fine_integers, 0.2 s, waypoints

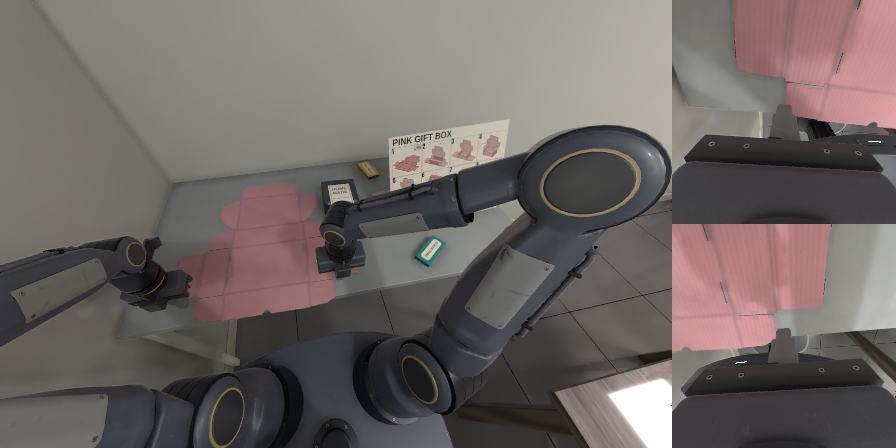R 305 -70 61, 0 0 -100, 1 -100 0, 0. L 301 329 62, 0 0 -100, 1 -100 0, 0. Base. Camera 46 -13 623, 61 -11 -79, -18 -98 0
30454,-6981,6089,-31395,-126,51,0,30050,32908,6160,31404,174,14,0,0,0,0

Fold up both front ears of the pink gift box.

29706,-6883,4138,-32458,297,97,0,30217,33907,4296,32462,-247,36,0,-4,-9,-4
